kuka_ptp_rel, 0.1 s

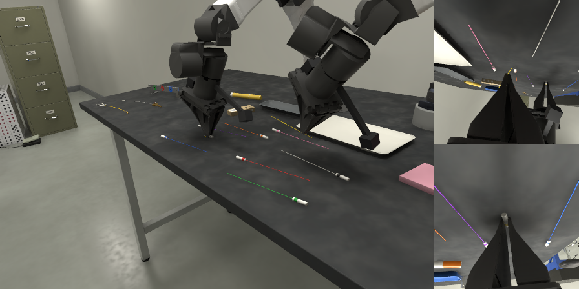R joints 7 31 90 53 114 73, 474 -278 864, 16 -38 -91, 92 39 0, 5. L joints 44 25 96 27 58 -41, 348 -75 904, -5 -70 -72, 100 -8 1, 0. Camera 767 356 1142, -40 -82 -41, -88 47 -8

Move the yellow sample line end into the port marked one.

R: PTP_REL {A1 0.00, A2 -0.02, A3 0.02, A4 -0.02, A5 0.05, A6 0.10}
R: GRIP(24.4)
L: PTP_REL {A1 0.00, A2 0.00, A3 0.00, A4 0.00, A5 0.00, A6 -0.06}
